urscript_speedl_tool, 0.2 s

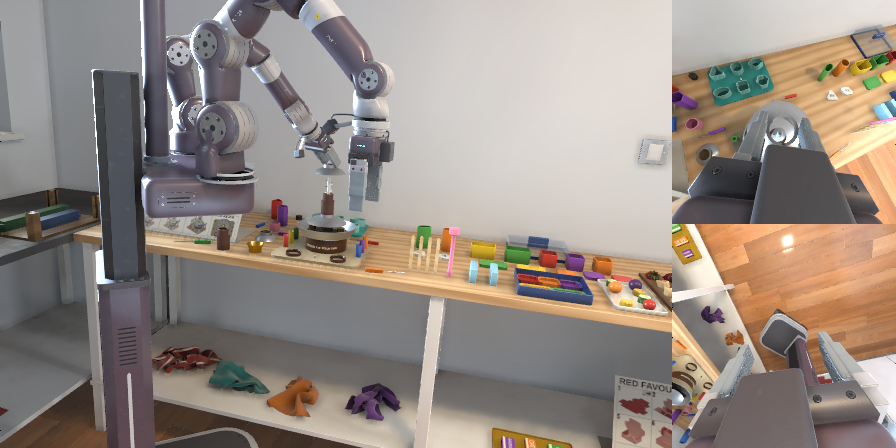R 68 201 967, 0 100 0, -35 0 -94, 94. L -4 227 1678, 50 71 50, 70 1 -71, 45. Base. Camera 1337, 1 25 97, 100 -6 0

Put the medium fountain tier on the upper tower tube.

speedl(in_tool([0.000, 0.000, 0.000, 0.00, 0.00, 0.00]), a=5) # right
rq_move(0) # right
speedl(in_tool([-0.032, -0.001, 0.024, 0.01, 0.05, 0.01]), a=5) # left
rq_move(155) # left
set_base([0.000, 0.000, 0.00])
